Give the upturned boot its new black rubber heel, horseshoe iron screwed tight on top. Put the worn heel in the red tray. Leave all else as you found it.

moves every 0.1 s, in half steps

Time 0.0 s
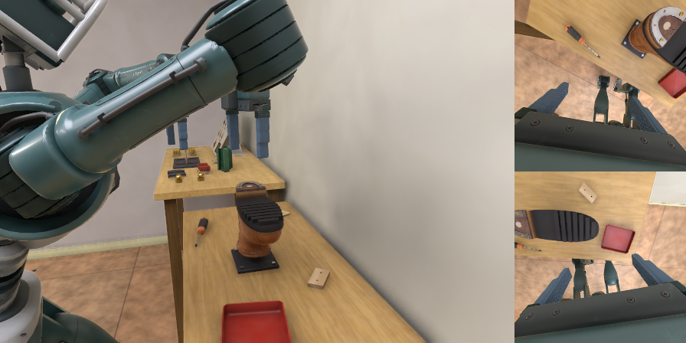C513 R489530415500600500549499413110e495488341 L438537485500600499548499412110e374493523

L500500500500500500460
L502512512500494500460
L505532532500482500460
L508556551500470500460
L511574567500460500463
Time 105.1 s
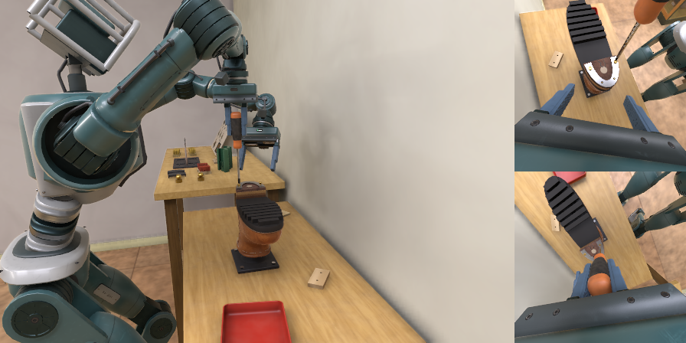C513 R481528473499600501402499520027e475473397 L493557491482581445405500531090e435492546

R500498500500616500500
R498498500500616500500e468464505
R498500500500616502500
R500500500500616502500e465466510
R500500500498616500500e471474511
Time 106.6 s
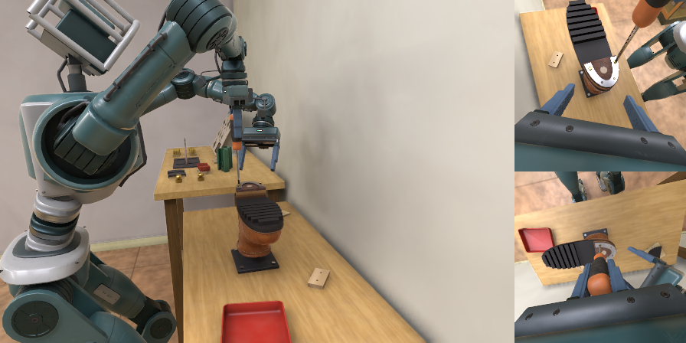C513 R480529473500600502465499594027e473472397 L493557491482581445405500531090e435492546

R502504500500390500500
R502504500500388500500
R502504500498390500500
R502504498500390500500e513518504
R500504498500390498500
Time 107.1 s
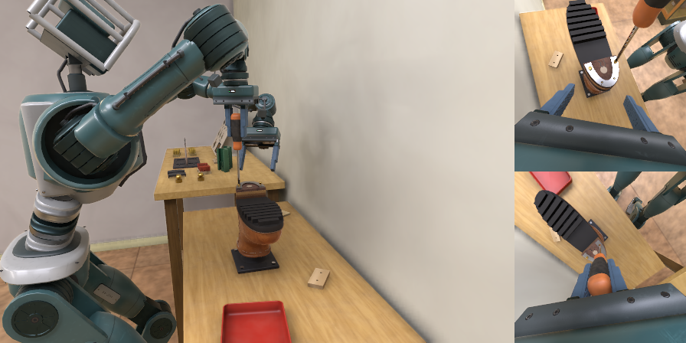C513 R481529473498600501403498523027e479479397 L493557491482581445405500531090e435492546

R500504498500388498500
R502504500498388498500e515522508
R502504500498390500500
R502504500500390500500
R502504500500390500500
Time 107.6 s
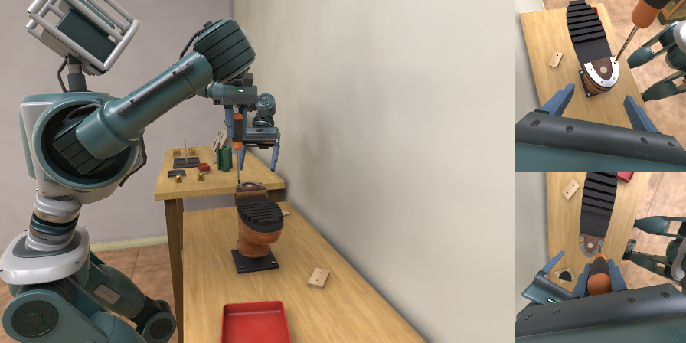C513 R481529473499600500427499432027e483485398 L493557491482581445405500531090e435492546

R502504500500388500500e511520506
R500504500500388498500
R500504500500390498500
R500504500500390498500
R500504500500390500500
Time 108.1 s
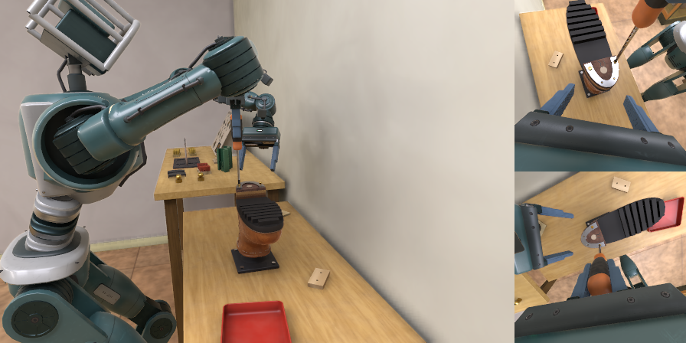C513 R481529473500600499516499401027e486491400 L493557491482581445405500531090e435492546

R500504500500388500500e507514505
R500504500500390500500e498496500
R500504500500396498500
R500504500500432500500
hold
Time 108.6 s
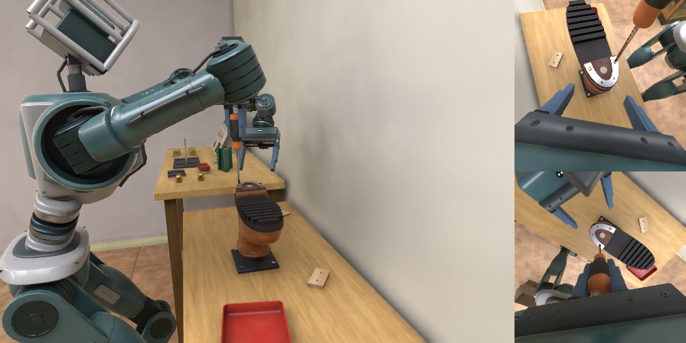C513 R481529473501600499586499449027e487493400 L493557491482581445405500531090e435492546

hold
hold
R500502500500494500500 L500484500
R500500500500486500500 L500470500
R498494500500470500500 L500474500
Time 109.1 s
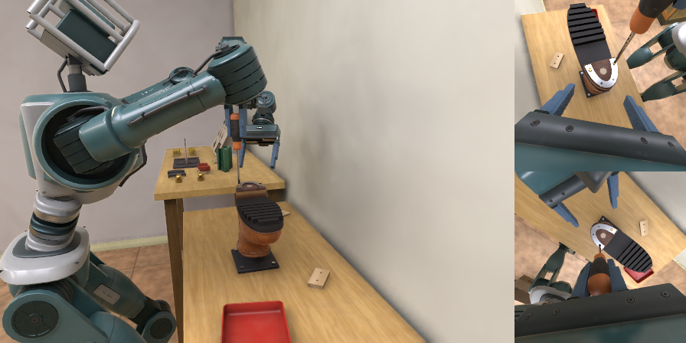C513 R481529473501600499589499454027e487493401 L493554491482581445405500531090e434490546

R498490500500460498500e499496504
R500486502500466498500 L500498500
R502482500500480500500
R505470495500512502500
R510460488500542500500
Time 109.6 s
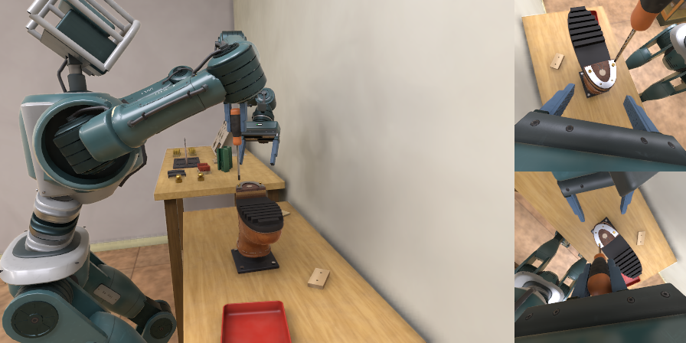C513 R481525473501600500596499471027e486492401 L493553491482581445405500531090e434490545

R519462479500558500500e482464476
R530472469500560500500e478462465
R537482462502560502500e482476460
R537492462502560502500
R531500467500552500500
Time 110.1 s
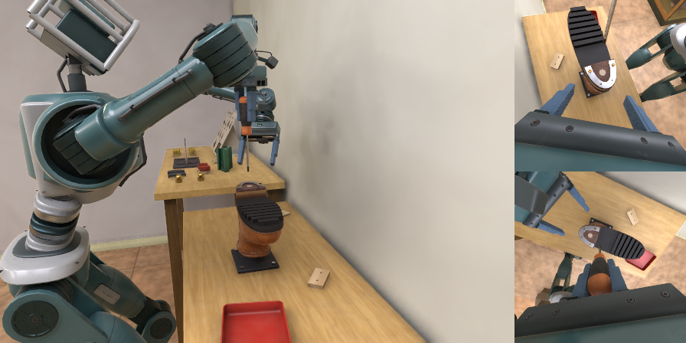C513 R488518465500600500568500426027e482486393 L493553491482581445405500531090e434490545

R526502472500542500500
R517502481500528500500
R510502488500516500500
R505502495498508500500
R502500500
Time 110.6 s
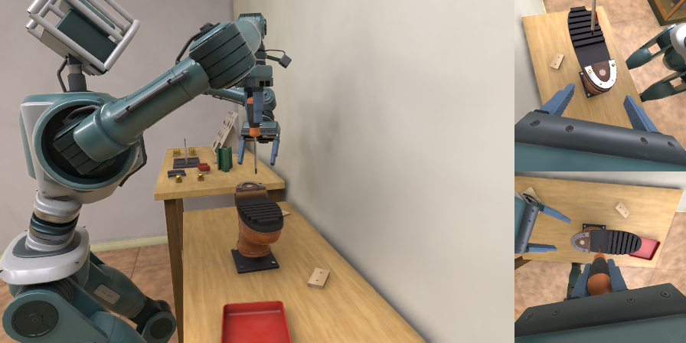C513 R493519461500600500548500412027e482487389 L493553491482581445405500531090e434490545

R500500500500500500500
R498500500
hold
hold
B500499494
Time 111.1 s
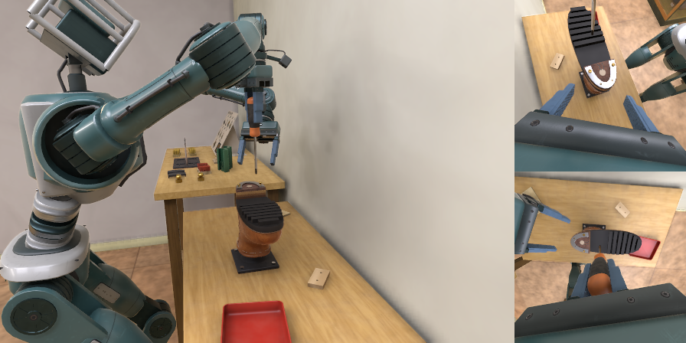C513 R493519461500600500548500412027e482487389 L493553491482581445405500531090e434490545

B499497483
B498496469
B497494457
L500500498 B496493446
B495492438
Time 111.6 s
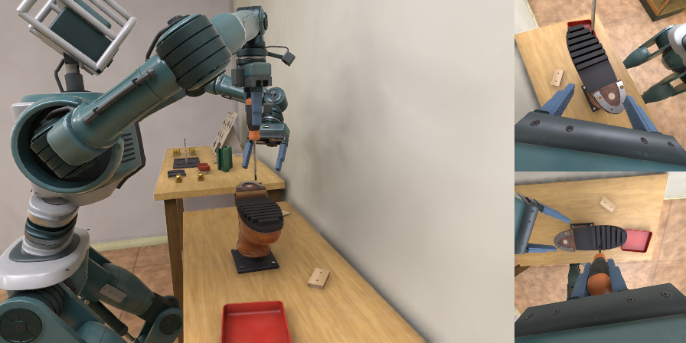C513 R492519445500600500537500407027e473487375 L496553475475581447409500542090e444490536

B495491430
B494490425
B494490421
B494490420
B495490421
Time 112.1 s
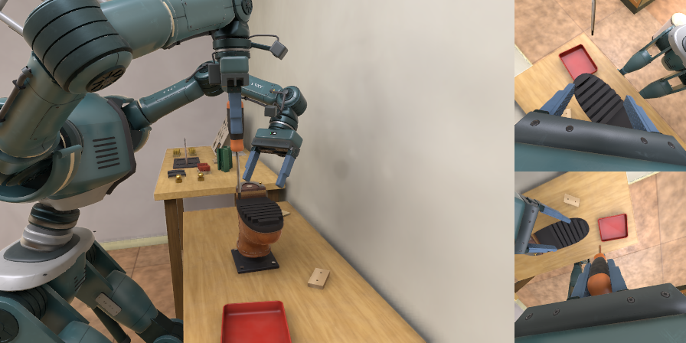C513 R483519406500600500508500400027e447487348 L495553433461581457426500567090e462490510

B495490424
B495491429
B495492437
B496493446
B497494457
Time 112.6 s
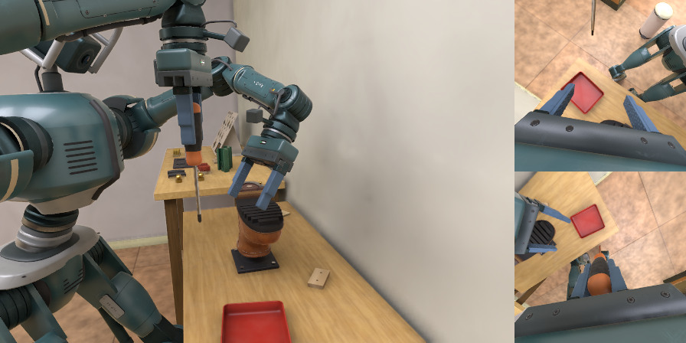C513 R468519378500600500485500401027e418487330 L486553402452581468444499583090e473490483

B498496469
B499497481
hold
hold
hold
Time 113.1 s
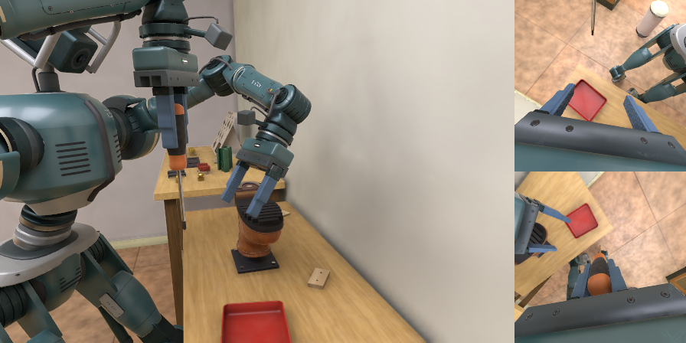C513 R464519373500600500480500402027e409487326 L484553397450581470447500585090e474490476

hold
hold
L505494530508494497460e503492530
L510490563515486494460e499476557
L515484597520480489460e493466584
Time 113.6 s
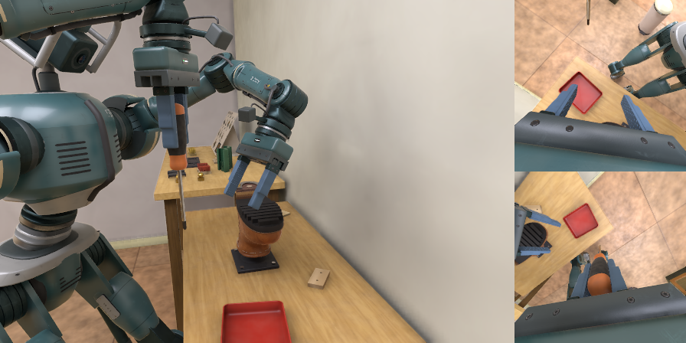C513 R464519373500600500480500402027e410487326 L485552403454584472443497582080e474488482

L516484615524476486460e487462595
L519482622524474486460e482470604
L520484626526474484460e480482604
L520490626526472484467e480498604
L520492626524472482500e478508605
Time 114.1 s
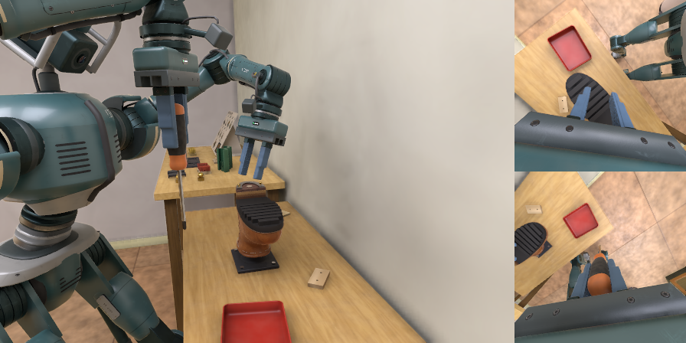C513 R464519373500600500480500402027e410487326 L489548437473595483423489563030e470482508

L520496628522472482500e471512602
L520502628522470482500e469522600
L518514627521470480500e471540598
L519524621519470481500e468546592
L515540597516474483500e475548571
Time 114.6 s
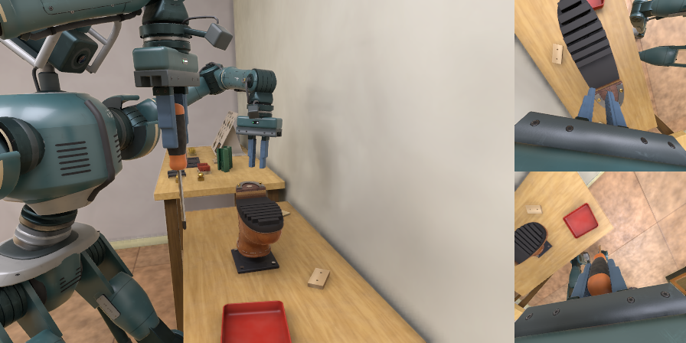C513 R464519374500600500480500402027e410487326 L494551469492600495408495539020e461489535

L513550569512480486500e483540547
L508544537509486491500e494528525
L504530515505490493500
L501514504
hold
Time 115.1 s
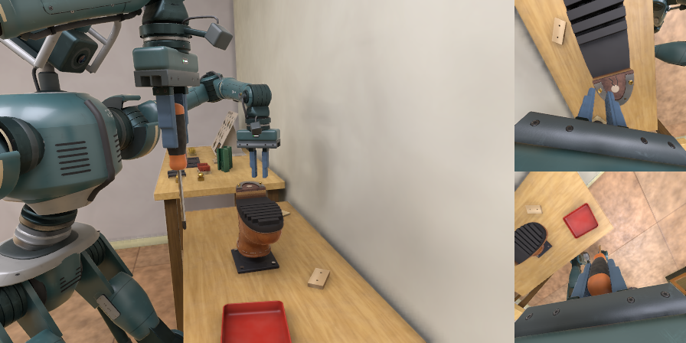C513 R464519373500600500480500402027e410486326 L495559476499600500405499530020e459496541

hold
L500500500
L500502500
L500508500502500500500
L500516502
L500518500
L500518500
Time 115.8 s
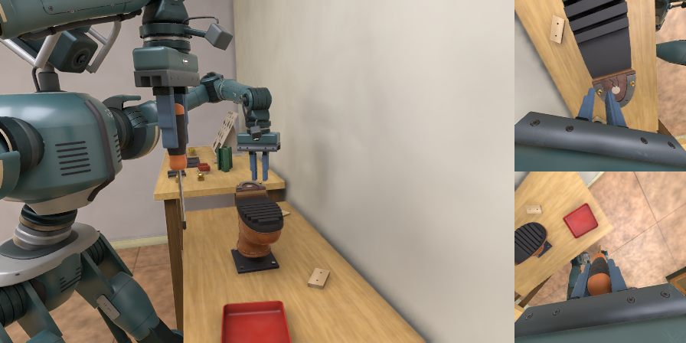C513 R464519373500600500480500402027e410487326 L495562476499600500405499530020e460496541

L500516500e505518503
L500510500e503518506
L500504500e503514504
Le500504502
hold
